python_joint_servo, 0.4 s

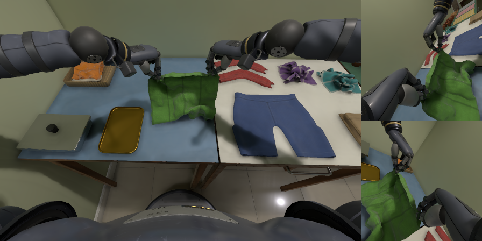R joints 118 51 -121 115 80 -26 28, 544 -111 176, 18 18 -97, 68 68 25, 0, tips 17 41 124, 23 53 124, 6 46 125, -10 43 56, -22 42 51. L joints 101 52 -101 118 69 -38 33, 530 82 169, 18 -18 -97, -68 69 -26, 0, tips 15 -42 124, 23 -46 124, 2 -47 125, -10 -43 56, -22 -42 51. Torso joints 618. Base. Head 0 57. Camera 120 0 515, 54 0 -84, 0 -100 0
right.servo_j([2.054, 0.895, -2.107, 2.004, 1.397, -0.457, 0.488])
right.gripper.move(0.000)
right.move_thumb(0.017, 0.041, 0.124)
right.move_index(0.023, 0.053, 0.124)
right.move_middle(0.006, 0.046, 0.125)
right.move_ring(-0.010, 0.043, 0.056)
right.move_little(-0.022, 0.042, 0.051)
left.servo_j([1.765, 0.903, -1.760, 2.055, 1.211, -0.658, 0.582])
left.gripper.move(0.000)
left.move_thumb(0.015, -0.042, 0.124)
left.move_index(0.023, -0.046, 0.124)
left.move_middle(0.002, -0.047, 0.125)
left.move_ring(-0.010, -0.043, 0.056)
left.move_little(-0.022, -0.042, 0.051)
torso.move(0.618)
base.move(0.000, 0.000, 0.000)
head.move(-0.001, 1.000)

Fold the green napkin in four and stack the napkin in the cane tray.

right.servo_j([1.957, 0.807, -2.138, 1.834, 1.454, -0.352, 0.376])
right.move_thumb(0.018, 0.068, 0.111)
right.move_index(0.020, 0.041, 0.119)
right.move_middle(0.004, 0.034, 0.117)
right.move_ring(-0.011, 0.043, 0.055)
right.move_little(-0.021, 0.041, 0.052)
left.servo_j([1.683, 0.832, -1.787, 1.894, 1.211, -0.566, 0.495])
left.move_thumb(0.017, -0.061, 0.116)
left.move_index(0.020, -0.038, 0.121)
left.move_middle(0.004, -0.037, 0.120)
left.move_ring(-0.010, -0.042, 0.056)
left.move_little(-0.021, -0.041, 0.052)
